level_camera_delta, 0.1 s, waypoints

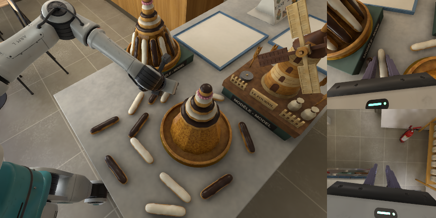R 9 293 -360, 14 97 -21, -84 0 -55, 32. L -2 586 483, 24 82 52, 91 0 -42, 33. Base. Camera 608, -4 84 53, 100 5 0

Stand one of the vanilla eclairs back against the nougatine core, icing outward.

R500500500 L500502500500501500491 B500500500
